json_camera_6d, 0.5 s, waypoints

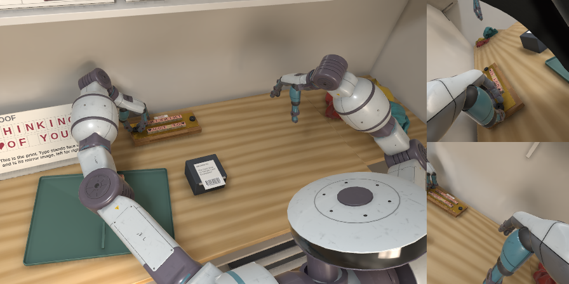R 261 -134 1241, -12 68 72, -39 -70 60, 119, tips 21 -14 152, 30 130 154, 6 130 155. L -313 -60 1347, -10 67 73, -94 19 -30, 16, tips 23 -40 153, 35 -77 155, 9 -76 154. Base. Camera 1018, 12 -68 -72
{"right": {"position": [0.261, -0.134, 1.241], "rotation": [-0.913, 0.210, -0.349, -0.390, -0.701, 0.597], "gripper": 0.119, "thumb": [0.021, -0.014, 0.152], "index": [0.030, 0.130, 0.154], "middle": [0.006, 0.130, 0.155]}, "left": {"position": [-0.313, -0.060, 1.347], "rotation": [0.337, 0.717, -0.610, -0.936, 0.186, -0.299], "gripper": 0.016, "thumb": [0.023, -0.040, 0.153], "index": [0.035, -0.077, 0.155], "middle": [0.009, -0.076, 0.154]}, "base": [0.000, 0.000, 0.000]}

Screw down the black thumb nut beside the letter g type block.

{"right": {"position": [0.260, -0.134, 1.240], "rotation": [-0.913, 0.210, -0.350, -0.390, -0.700, 0.598], "gripper": 0.119, "thumb": [0.021, -0.014, 0.152], "index": [0.030, 0.130, 0.154], "middle": [0.006, 0.130, 0.155]}, "left": {"position": [-0.313, -0.058, 1.346], "rotation": [0.813, 0.484, -0.323, -0.571, 0.556, -0.603], "gripper": 0.026, "thumb": [0.022, -0.035, 0.153], "index": [0.035, -0.083, 0.155], "middle": [0.009, -0.082, 0.154]}, "base": [0.000, 0.000, 0.000]}
